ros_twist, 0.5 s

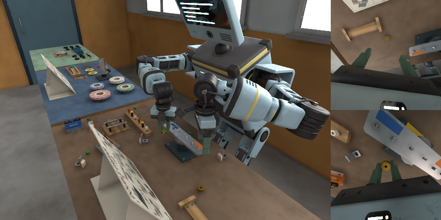R 451 25 105, 0 1 -100, -72 70 0, 25. L 471 333 228, 1 1 -100, -47 -88 -1, 80. Base. Camera 894 831 701, -43 -77 -47, -86 50 -3

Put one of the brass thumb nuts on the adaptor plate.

right_twist: {linear: {x: -0.126, y: 0.053, z: 0.038}, angular: {x: 0.00, y: 0.00, z: 0.00}}
right_gripper: {position: 0.000}
left_twist: {linear: {x: 0.000, y: 0.000, z: 0.000}, angular: {x: 0.00, y: 0.00, z: 0.00}}
left_gripper: {position: 0.080}
cmd_vel: {linear: {x: 0.000, y: 0.000}, angular: {z: 0.000}}
